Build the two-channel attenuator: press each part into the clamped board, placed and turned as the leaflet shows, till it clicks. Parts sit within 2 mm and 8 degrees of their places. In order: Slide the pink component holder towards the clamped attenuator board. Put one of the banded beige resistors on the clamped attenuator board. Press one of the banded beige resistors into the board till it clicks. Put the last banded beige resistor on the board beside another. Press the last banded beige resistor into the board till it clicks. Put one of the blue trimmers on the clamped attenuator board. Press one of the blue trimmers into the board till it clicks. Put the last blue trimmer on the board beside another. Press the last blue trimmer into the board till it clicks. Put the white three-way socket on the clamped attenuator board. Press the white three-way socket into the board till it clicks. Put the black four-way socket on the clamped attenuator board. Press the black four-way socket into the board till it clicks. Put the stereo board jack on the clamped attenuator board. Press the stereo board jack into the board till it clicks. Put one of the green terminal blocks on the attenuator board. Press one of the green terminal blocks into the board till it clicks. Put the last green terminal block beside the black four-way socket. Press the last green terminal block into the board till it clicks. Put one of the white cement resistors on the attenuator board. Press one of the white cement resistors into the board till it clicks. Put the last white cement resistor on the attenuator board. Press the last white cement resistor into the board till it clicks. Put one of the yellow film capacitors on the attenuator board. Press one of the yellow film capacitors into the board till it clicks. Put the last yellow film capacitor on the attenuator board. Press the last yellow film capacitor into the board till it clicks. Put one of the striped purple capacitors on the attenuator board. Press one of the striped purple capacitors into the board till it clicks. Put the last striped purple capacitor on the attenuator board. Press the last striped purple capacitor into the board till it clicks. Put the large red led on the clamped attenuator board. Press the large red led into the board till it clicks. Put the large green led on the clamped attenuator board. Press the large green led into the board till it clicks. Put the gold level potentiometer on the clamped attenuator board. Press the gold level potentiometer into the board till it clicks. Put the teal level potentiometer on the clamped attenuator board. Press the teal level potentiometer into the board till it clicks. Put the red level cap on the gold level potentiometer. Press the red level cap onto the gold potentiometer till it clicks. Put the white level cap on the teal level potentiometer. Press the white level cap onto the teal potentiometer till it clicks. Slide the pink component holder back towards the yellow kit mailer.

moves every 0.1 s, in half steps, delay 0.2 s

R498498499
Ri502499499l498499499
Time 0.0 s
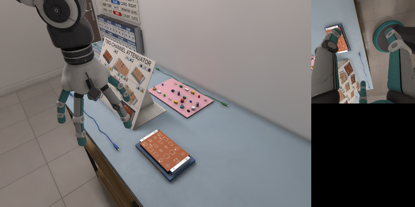C538 R455578344500600500412500547158t500410647i585472647m553573647r447573647l415472647e377451336

Ri510497495l490497495
Ri519494489l481494489
Ri518494489l482494489
Ri516495489l484495489
Ri512496491l488496491
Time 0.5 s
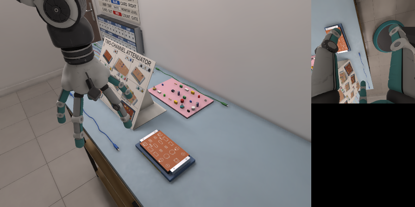C538 R455578344500600500412500547158t500410647i601467639m553573647r447573647l399467639e377451336

Ri507498494l493498494
Ri504499496l496499496
hold
R498492499t500504500m498497500r502497500
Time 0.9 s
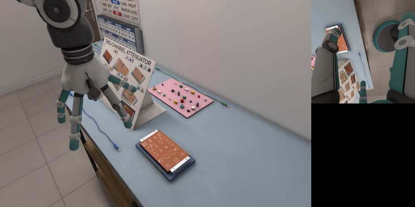C538 R455578344500600500412500547158t500410647i611464630m553573647r447573647l389464630e377451336

R498484499t500507500m496494500r504494500
R498484499t500510500m494492500r506492500
Rt500510500m494492500r506492500
R498496499t500509500m494491500r506491500
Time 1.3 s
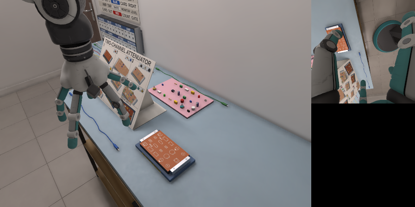C538 R455576344500600500412500547150t500417647i612464629m549567647r451567647l388464629e375450336

R498498499t500507500m494491500r506491500
Rt500505500m494491500r506491500
Rt500505500m493491500r507491500
Rt500506500m493491500r507491500
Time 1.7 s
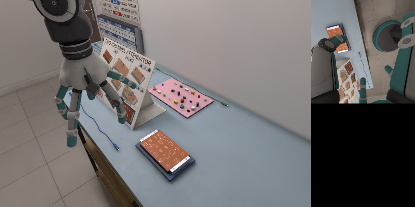C538 R455575344500600500412500547126t500427647i612464629m541556647r459556647l388464629e375450336

R496498499t500507500m493491500r507491500
Rt500508500m493491500r507491500
Rt500508500m493491500r507491500
Rt500509500m493491500r507491500
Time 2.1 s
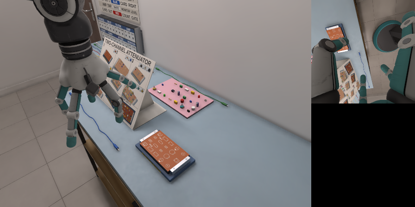C538 R455575344500600500412500547103t500435647i612464629m533546647r467546647l388464629e375450336

Rt500509499m493490497r507490497
Rt500508500m493490493r507490493
Rt500509500m493490490r507490490
Rt500510500m494491488r506491488
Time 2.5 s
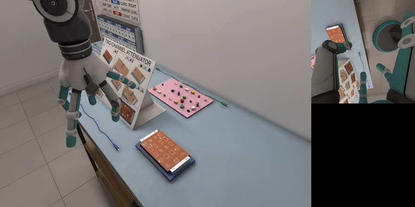C538 R455575344500600500412500547077t500446646i612464629m525534644r475534644l388464629e375450336

Rt500511496m494492492r506492492
Rt500511492m495493495r505493495 B501500499
Rt500511489m498497499r502497499 B506500491
Rt500511489m498497499r502497499 B515500477
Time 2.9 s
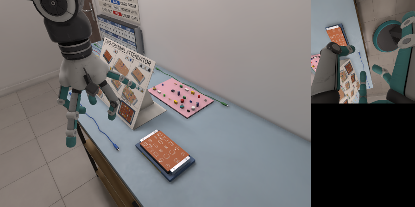C538 R455575344500600500412500547051t500459643i612464629m518524633r482524633l388464629e375450336

Rt500511493 B525499462
Rt500505500m498498499r502498499 B534498449
Rt500503500i499500502m495494496r505494496l501500502 B541497439
Rt500496500i501500500m500499500r500499500l499500500 B544497433
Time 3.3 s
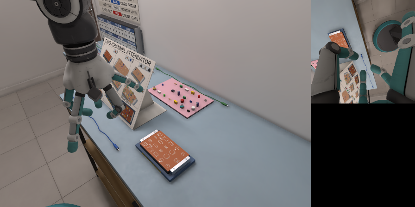C538 R462575338500600500417500556038t500472633i612464629m516521632r484521632l388464629e382450339

Rt500500498m501501501r499501501 B544497433
Rt500504498m501502501r499502501 B542497437
Rt500504499m501502501r499502501 B536498445
B528498456
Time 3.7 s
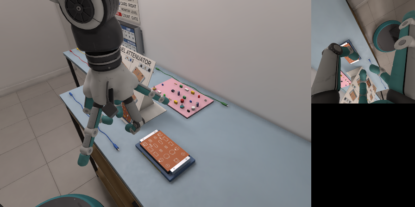C538 R474575327500600500430500572037t500471633i613463629m515520632r485520632l387463629e396450344

B519499471
B508500487
hold
hold
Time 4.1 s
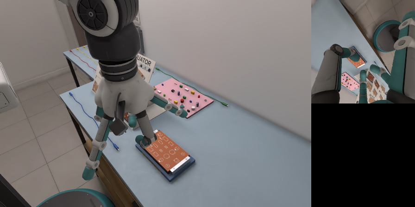C538 R480575321500600500438500578036t500474632i613464629m515521632r485521632l387464629e402450345

hold
hold
hold
hold
